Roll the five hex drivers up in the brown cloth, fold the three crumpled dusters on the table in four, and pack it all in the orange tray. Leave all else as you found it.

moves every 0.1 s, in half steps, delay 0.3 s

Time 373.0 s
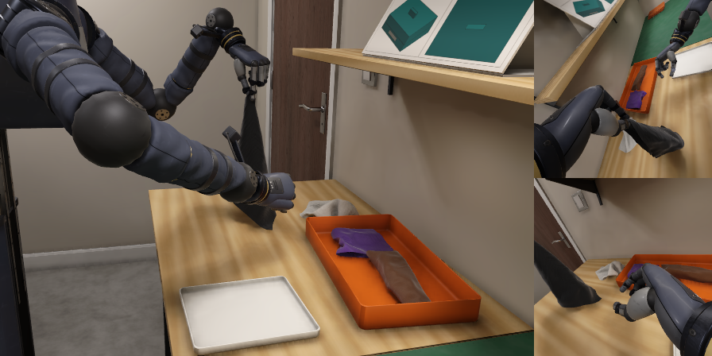C516 R503588520479558579594490533011t515528624i515566625m507544574r490541566l479539559e455531411 L491542584511599491427514566000t514461625i517450625m506455562r490457556l478458551e423556630

L497490486504524498500
L495490486504526498500
L495490488504528498500t503477491
L495490488504528498500e514480505
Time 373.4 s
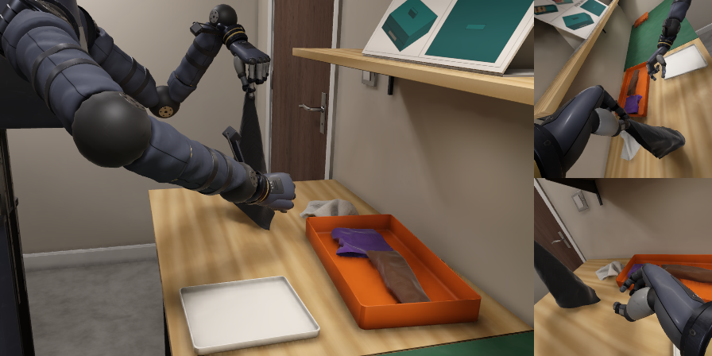C516 R503588520479558579594490533011t515528624i515566625m507544574r490541566l479539559e455531411 L491541581511599492438513577000t514461625i517450625m506455562r490457556l478458551e426554630

L497492486502528498500e509476515
L497494488502526496500
L495496490502526496500
L495498488502528496500
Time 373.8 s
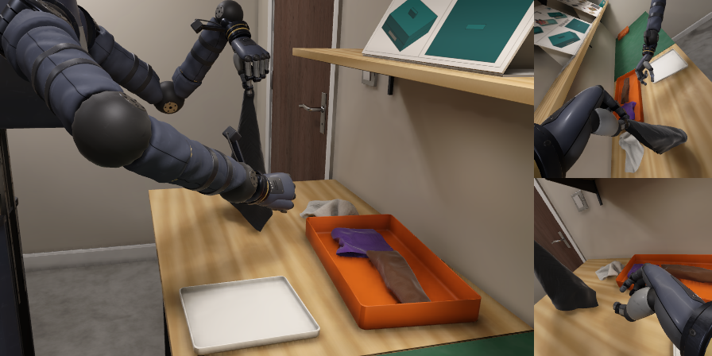C516 R503588520479558579594490533011t515528624i515566625m507544574r490541566l479539559e455531411 L490539578511599493456511589000t514461625i517450625m506455562r490457556l478458551e430550631

L497500488502528498500e510484505
L497500490502528498500e507476513
L497500492502528498500e508482507
L495498492500528496500e512488497
